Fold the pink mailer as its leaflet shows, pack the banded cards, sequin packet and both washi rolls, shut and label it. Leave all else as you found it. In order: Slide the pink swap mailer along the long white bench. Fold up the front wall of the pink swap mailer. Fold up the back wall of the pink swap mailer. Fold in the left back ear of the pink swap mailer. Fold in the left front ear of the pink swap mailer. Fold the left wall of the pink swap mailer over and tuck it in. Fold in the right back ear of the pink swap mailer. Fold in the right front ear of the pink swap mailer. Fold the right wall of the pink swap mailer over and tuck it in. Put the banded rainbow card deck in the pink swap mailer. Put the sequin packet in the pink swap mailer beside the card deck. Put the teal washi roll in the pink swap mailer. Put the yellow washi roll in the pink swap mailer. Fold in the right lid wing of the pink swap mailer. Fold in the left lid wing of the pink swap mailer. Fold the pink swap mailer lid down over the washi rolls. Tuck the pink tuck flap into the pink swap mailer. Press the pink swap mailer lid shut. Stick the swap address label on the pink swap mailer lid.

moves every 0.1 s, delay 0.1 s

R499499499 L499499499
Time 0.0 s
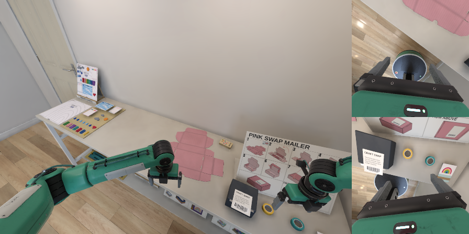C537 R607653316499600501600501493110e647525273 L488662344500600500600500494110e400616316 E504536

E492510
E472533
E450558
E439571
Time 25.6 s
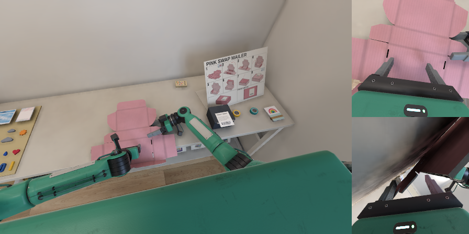C555 R462678354408525469518458411080e564648295 L440681334486576564598500522090e368621257 E488555

R499498497505499497500 L500517504
R498498496508497494500 L501519500501500500500e505505501
R497500495510496492500 L502515498
R497502496510496493500 L502509497
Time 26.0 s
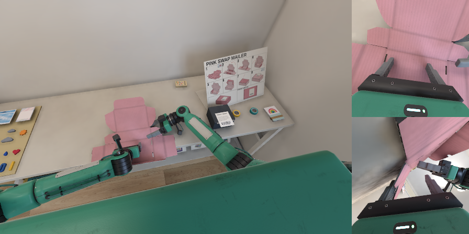C555 R461678354411535469518465408080e565648297 L440687336485573566598500522090e369622258 E488555

R498502497506497495500
R499501499502499498500
hold
hold
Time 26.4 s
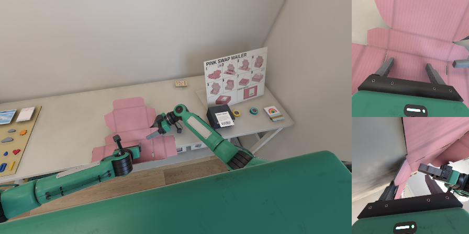C555 R460679353414540469519469407080e565647298 L440687336485573567598500522090e369623258 E488555

R500499499500500500460
R500499499500500500460
R500499498501500500460
R501499498501499500460
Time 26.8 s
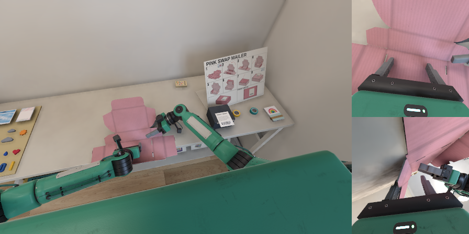C555 R460679353414540469519470407040e566647298 L440687336485573567598500522090e369623258 E488555

R501500498500500500460
hold
R501501500500500500500
hold
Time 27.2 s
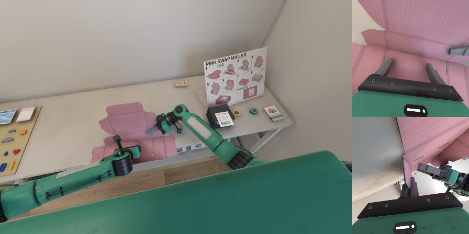C555 R460678353414540469519468407002e565647298 L439687337485573567598500522090e369623258 E488555

hold
hold
L495494492497502497460
L488483487494505494460
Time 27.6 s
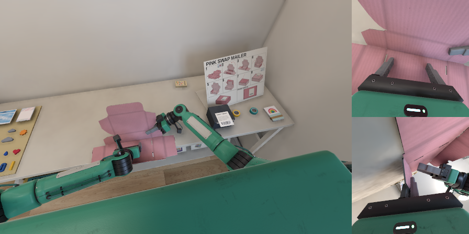C555 R460678353414540468519468407002e565647298 L439686335487574566598499521089e368621257 E488555

L480477489492507493460
L476480491490509492460
L472483495490512492460e467453489
L469485498490513491472
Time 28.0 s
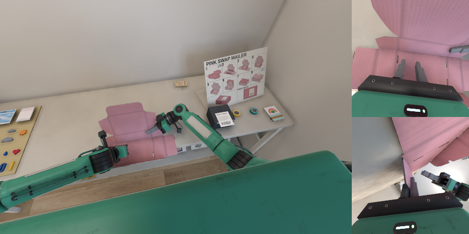C555 R460678353414540468519468407002e566647298 L429678331504583556599490508007e354605251 E488555

R501502500 L466487502490514490500
L465489505491514490500
L467489507493514490500
L470490510493513490500
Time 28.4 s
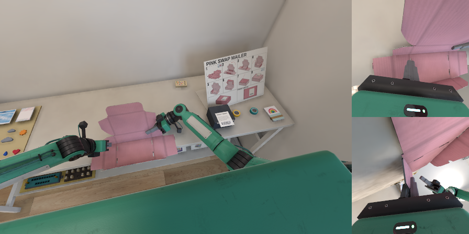C555 R460678353414540468519468407002e566647298 L415673333526587542596476490000e345587246 E488555

L476493519493512490500e498487508
L483496529494512489500e505503517
L490499533494513488500
L494500533494512488500
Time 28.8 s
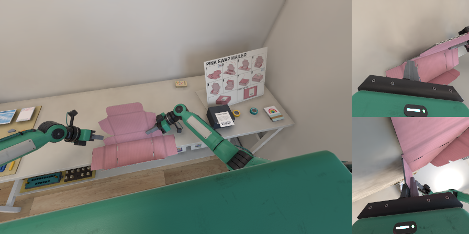C555 R460678353414540468519468407002e566647298 L406672344546584528588459477000e346586252 E488555

L500506523496510490500
L507514508497507494500
L511522495498504496500
L514526490498503497500
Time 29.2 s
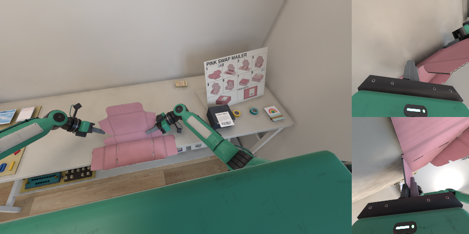C555 R460678353414540468519468407002e566647298 L407677349558580518580448470000e351593260 E488555

L511521487499502498500
L507509486499501499500
L504499480500501501500
L505494475502501502500e490489485
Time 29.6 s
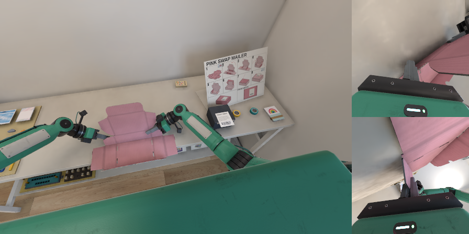C555 R460678353414540468519468407002e566647298 L410683343559579515579447469000e352595257 E488555

L511492475505502505500
L518491480507503509500
L524493487508504512500
L526496494509505513500
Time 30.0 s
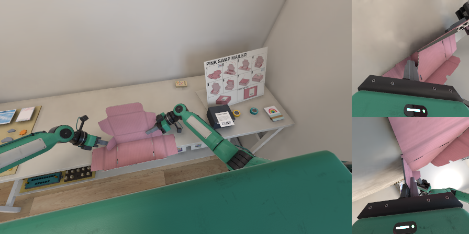C555 R460678353414540468520469407002e566647298 L417680335550584521583460461000e348590253 E488555

L527498500511506514500
L524499504511505514500
L506497492511506513500
L485495473510508511500
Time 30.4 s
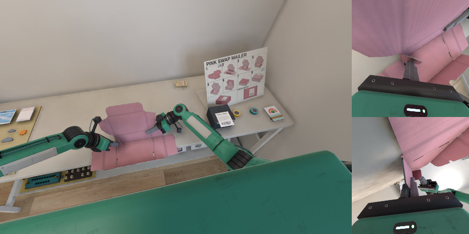C555 R460678353414540468520468407002e565647297 L424679334535588531585484449000e349590255 E488555

L471497460508509509500
L469502457507508507500
L469505459507508506500
L471506460507508505500
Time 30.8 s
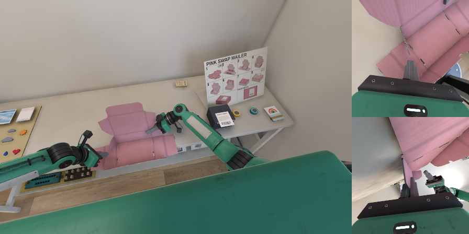C555 R460678353414540468520469407002e566647298 L412679317529588537579500438000e343583238 E488555

L482507461507507505500
L496507462507505504500
L508506470506503503500
L517504481505502503500
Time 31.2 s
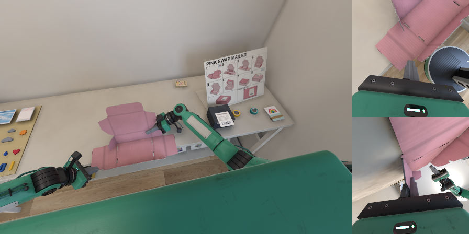C555 R460678353414540468520469407002e566647298 L408682302527586544573511433000e342580225 E488555

L524502495504501502500
L527501506e504516515
L520499512501502501500e503512518
L513497516501504501500
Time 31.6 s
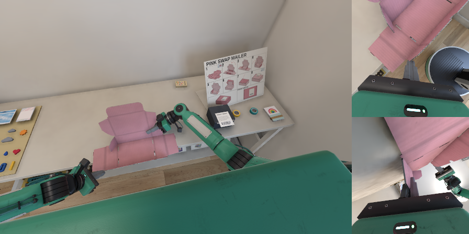C555 R461678354415541467521470407002e566646299 L416683302525585547572516432000e343585229 E488555

L508496521500505503500
L503493526501506505500
L507492526502507506500
L514492523502507506500
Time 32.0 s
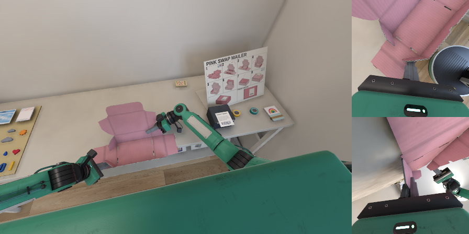C555 R461678354414540469519469407002e566647298 L419681312524586546564521427000e344587236 E488555

L522494517502506506500
L527497511502506506500
L528499503502507506500
L526501497502506506500
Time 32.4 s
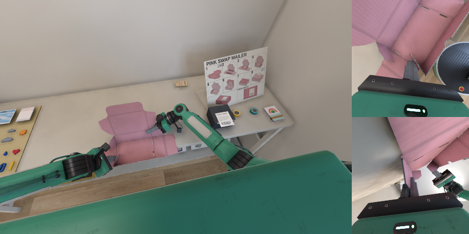C555 R460678353414540469519469407002e566647298 L429679317521587546555528421000e348593246 E488555

L510498501505505508500
L489492511508505510500
L478491512508505510500
L477494505506503510500
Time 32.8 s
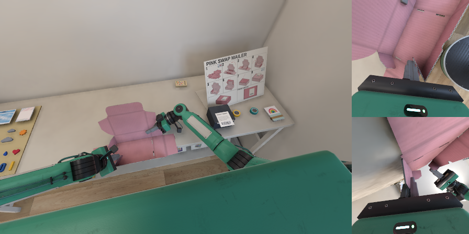C555 R460678353414540469519469407002e566647298 L427677320513584552544542421000e348594247 E488555

L472497494506503511500e493488487
L466498485507503512500
L464503477507503513500
L469509471506503514500
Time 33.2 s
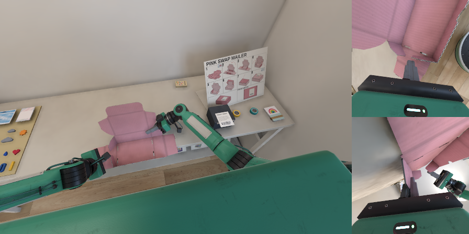C555 R460678353414540469519469407002e566647298 L413678315501581559532556423000e345590238 E488555

L477516466505502513500
L487521463504501510500
L493523464503500508500
L494520468502500507500
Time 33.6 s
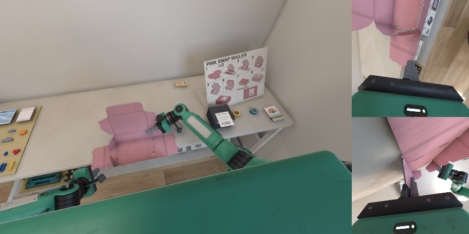C555 R460678353414540469519469407002e566647298 L406686300490576564520564426000e345591229 E488555

L496514476501500506500
L498509485501500504500e501504500
L500504493
hold
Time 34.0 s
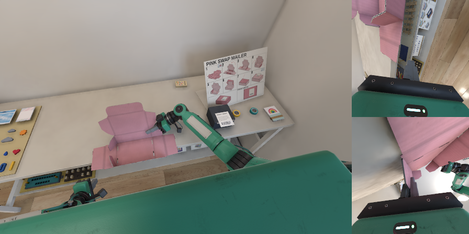C555 R460678353414540469519469407002e566647298 L405691293486574565516567427000e346593228 E488555

hold
hold
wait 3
L500517502500500500540
L500531506500500500540
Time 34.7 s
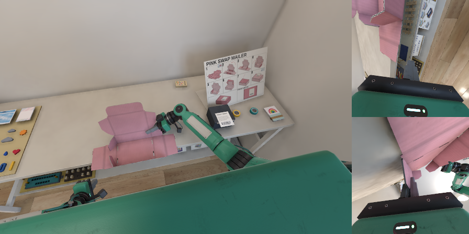C555 R460678354414540469519469407002e566647298 L404693294486575565516567427004e346595229 E488555

L499526511500500500540
L497510515500500500531
L497501517
L498495518
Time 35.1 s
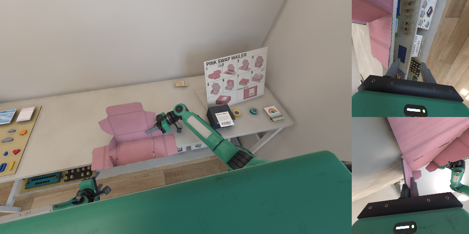C555 R460678353414540469519469407002e566647298 L403700300486575565517566427057e348599232 E488555

L501486512
L504476505
L509468502499500500500e494486502
L515463502498500500500
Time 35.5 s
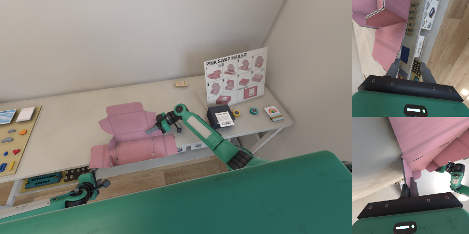C555 R460678354413540469519469407002e566647298 L405692303486575564517566427056e347596233 E488555

L522463503496500500500
L526466504495500499500
L529471505494501499500
R501502497502499500500 L530475504493501499500
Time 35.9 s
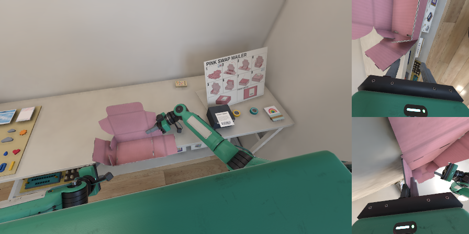C555 R460678354413540469519469407002e566647298 L414678305487580559517560422056e346594237 E488555

R501502495508499501500 L523485503
R502501493515500502500e511504490 L514494502
R502501492519500503500e513505487 L509498501500500500500
R502502492518500504500e511505486 L510498501
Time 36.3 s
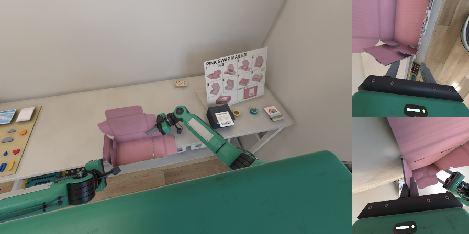C555 R461678352412542477520487403002e570649294 L421674306488582556518557420056e348597242 E488555

R502502494511500502500e505503491 L514499504e506508514
L518500507e508511518
R501503499500499500500 L513500513
L509501518
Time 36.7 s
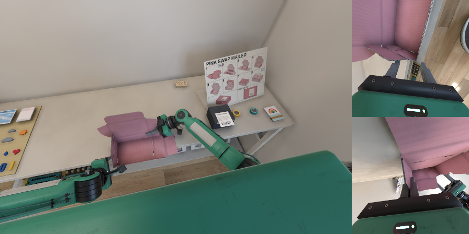C555 R461678351411542480520497402002e571649292 L426674309487582556518557420057e351601248 E488555

R500503498 L506502517499503501500
L507504514499507504500
L508506508498511507500
L508507503498514509500
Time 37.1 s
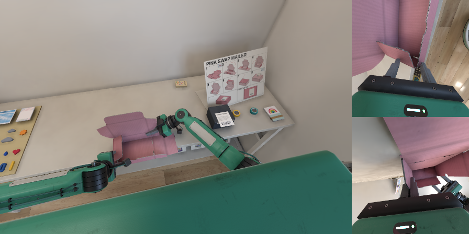C555 R461678351411542480521497402002e571649292 L429675315488582556508557418057e353602253 E488555

L506507501498516510500
L503507498497516511500
L500507497497516511500
L498506497498516511500e500494508
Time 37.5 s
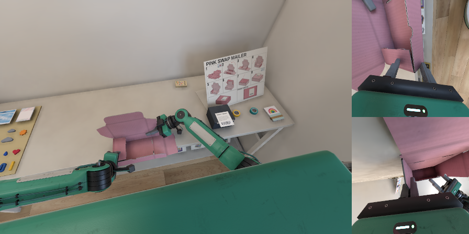C555 R461677351411542480521497402002e571649292 L430678315488582556480553417057e354602257 E488555

L497505496498515511500e499493508
L497503497498515510500
L497503497497515510500
L496502497497516511500
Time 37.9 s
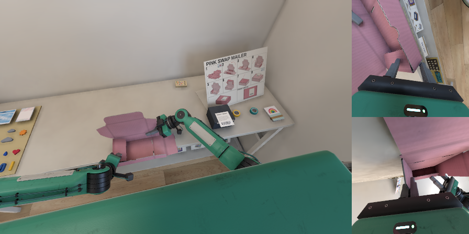C555 R461677351411542480521497402002e571649292 L429679314488582556454545424057e354599260 E488555

L496501498498516511500
L496500501498515511500
L496501503497515511500
L497501504497515511500
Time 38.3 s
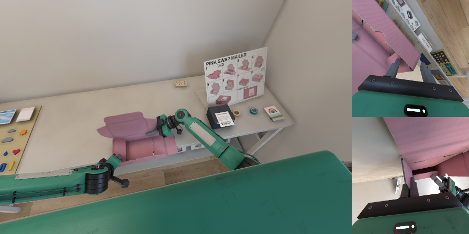C555 R461677351411542480521497402002e571649292 L427680314488582556431533436057e353596262 E488555

L497500507498515511500
L497500510498515511500
L497500513497515511500e503488518
L498500515497515511500
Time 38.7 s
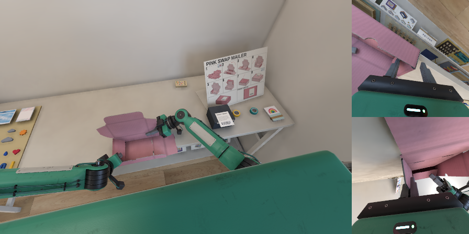C555 R461677351411542480520497402002e571649292 L426680318488582556414519453057e354592267 E488555

L498499520498514510500
L497500524498513509500
L496501526499512509500
L496502526500510508500
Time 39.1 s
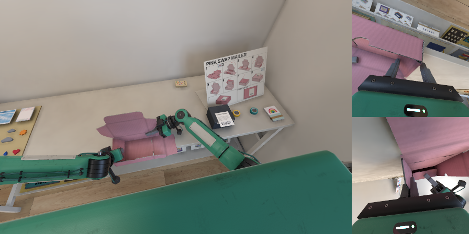C555 R461677351411542481520497402002e571650291 L424680328488582556404505471057e356587274 E488555

L494504525501507506500
L493504523502504503500
L495502514
L498500505501500501500
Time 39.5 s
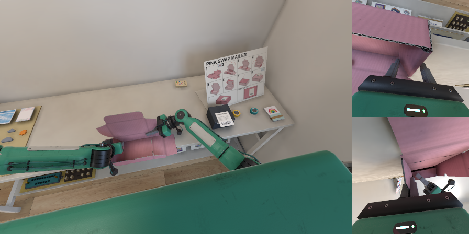C555 R461677350411542481520497402002e571650291 L422682337487580558402501478057e357586278 E488555

hold
hold
L500500498500500500460
L499499498500500500460
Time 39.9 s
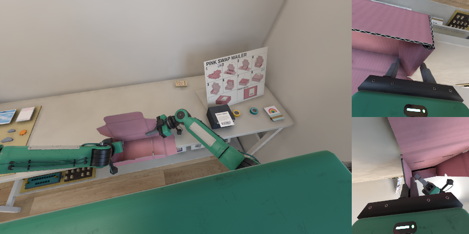C555 R461677350411542481520497402002e571650291 L422682337487580559402500478044e357586278 E488555

L497499499500500500460
L497499499500499501477
hold
L501500500500500501500
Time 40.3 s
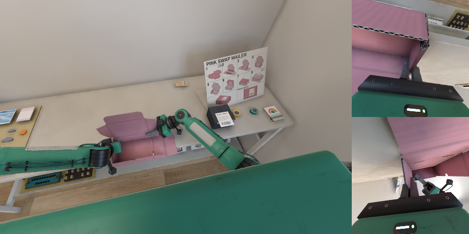C555 R461677351411542481520497402002e571649292 L421682337487580559402500478007e357586277 E488555

hold
hold
L501504500500500500508
L501508500
L501511500
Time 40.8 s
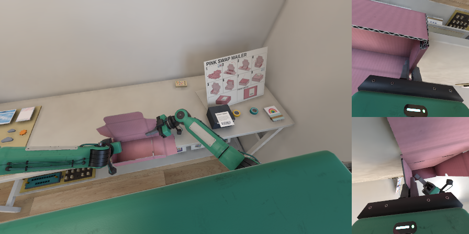C555 R461678351411542481520497402002e571650292 L421682337487580559402500479008e357586277 E488555

L501513500
L501515500
L501514500
hold
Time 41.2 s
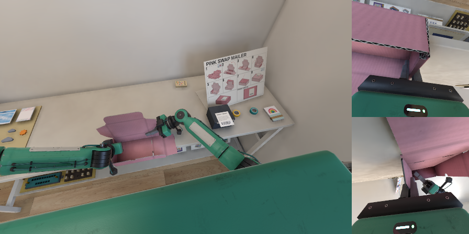C555 R460678351411542481520497402002e571650292 L420685337487580558402500478008e358588278 E488555

L501509500501499500508
L501508500
hold
hold
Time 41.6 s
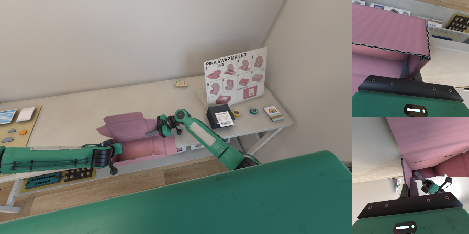C555 R461677351411542481520497402002e571650292 L421686337487581557402500478008e358588278 E488555

hold
R501500500500500500500
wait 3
R501500500500500500523 L501505501503500501490
L501504501
L501503501
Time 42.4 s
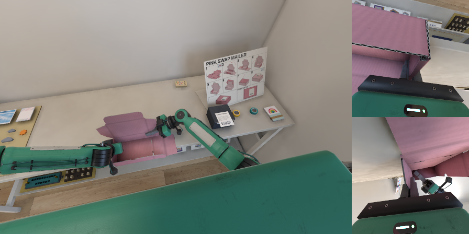C555 R461678351411542481520497402017e571650292 L421686337487581557402500478008e358588278 E488555

hold
R503500500
R508500501
R524495504
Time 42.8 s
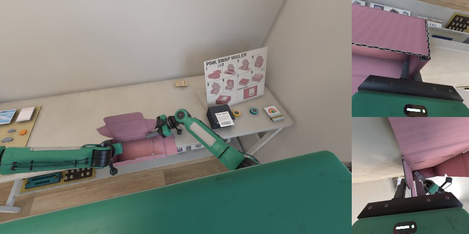C555 R461678351411542481520497402025e572649291 L421686337487581557402500479007e358588278 E488555

R540489507
R547486509503498500500
R544487510507496500500
R528492508515492501500
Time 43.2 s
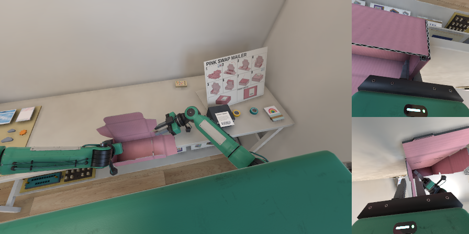C555 R477673354412543481522500402025e584647291 L420686337487581557402500479007e358588278 E488555

R513497507523488501500
R503499505527486501500
R501499505528486501500
R500499505528486501500
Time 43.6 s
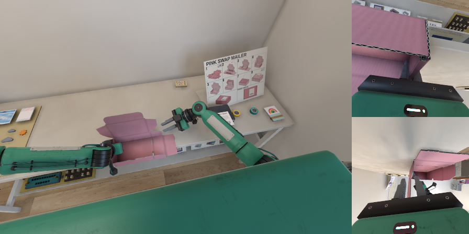C555 R483672357414548481538533413025e587645294 L421686337487581557402500479007e358588278 E488555

R499500505527486501500
R499500505528486501500
R500500506527487501500
R500499505525488501500
